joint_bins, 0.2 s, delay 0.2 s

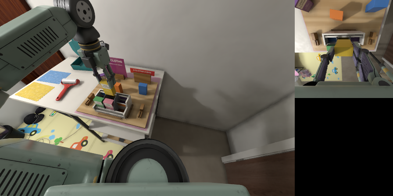R joints -90 112 65 110 60 104 -13, 575 188 201, -1 0 -100, -28 -96 0, 49. Torso joints 578. Base. Camera 232 0 502, 63 0 -78, 0 -100 0

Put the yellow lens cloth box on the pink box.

128 128 128 128 128 128 128 101 128 128 128 128
